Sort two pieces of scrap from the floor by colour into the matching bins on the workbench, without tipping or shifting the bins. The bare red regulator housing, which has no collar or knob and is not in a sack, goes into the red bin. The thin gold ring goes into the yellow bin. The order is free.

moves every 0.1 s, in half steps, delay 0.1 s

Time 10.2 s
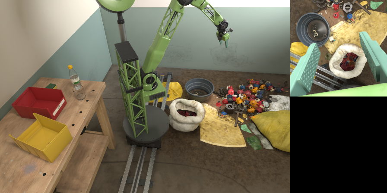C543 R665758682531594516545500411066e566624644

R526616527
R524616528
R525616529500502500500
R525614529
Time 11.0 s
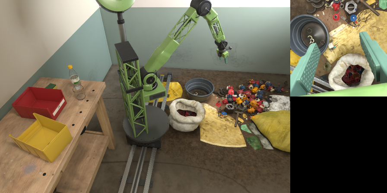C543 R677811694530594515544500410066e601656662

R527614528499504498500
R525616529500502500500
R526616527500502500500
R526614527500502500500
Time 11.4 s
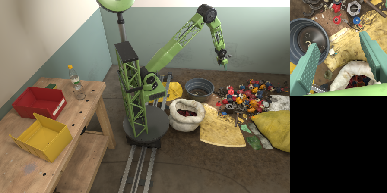C543 R682837701531594514542500409066e616677672

R527614528500502500500
R524608528
R522602527502502499500
R524604528
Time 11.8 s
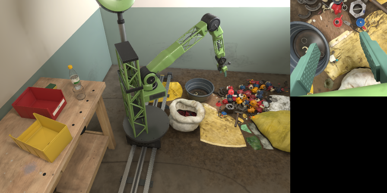C543 R688862706531594513540500408066e626699679

R527612528
R524616528
R524614526
R523616524
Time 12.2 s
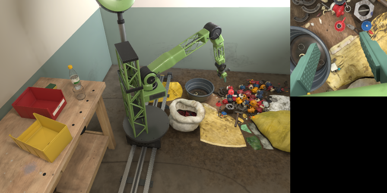C543 R693887713531594514540500408066e634724685

R522618522
R519620522499498498500
R517620518
R513620516
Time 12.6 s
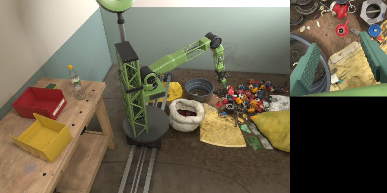C543 R698913717531594514540500409066e638751690

R511620512
R509620511500498500500
R507620508
R505616504502498499500
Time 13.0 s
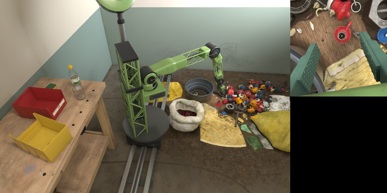C543 R700941720530594514541500409066e639778691

R502612503501498497500
R501594502501498497500
R501574502500498500500
R503542501500498500500
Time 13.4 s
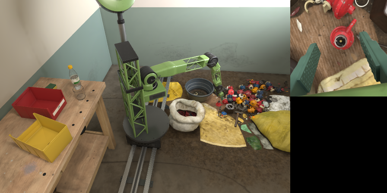C543 R700964720531594514542500409066e638800690

hold
hold
hold
R496522500
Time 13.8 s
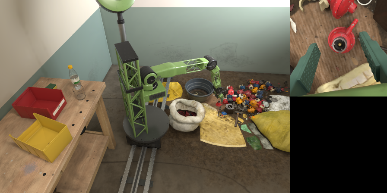C543 R700967720531594515543500410066e637802690

R493544499
R495558498500498500500
R501554502
R501548502502498499500
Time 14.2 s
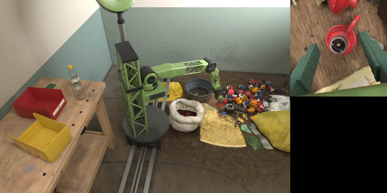C543 R699976720530594515544500410066e635814689

R504534503
R504516503
R504504503500498500500
hold
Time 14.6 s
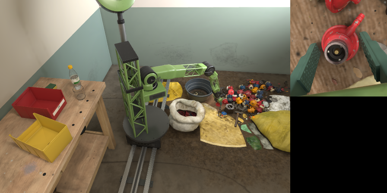C543 R700983721531594515545500410066e634820688

R497500499500500500463
hold
R500500500
hold
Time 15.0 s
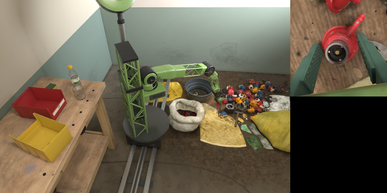C543 R700983721530594515545500411045e634820688

hold
hold
hold
hold
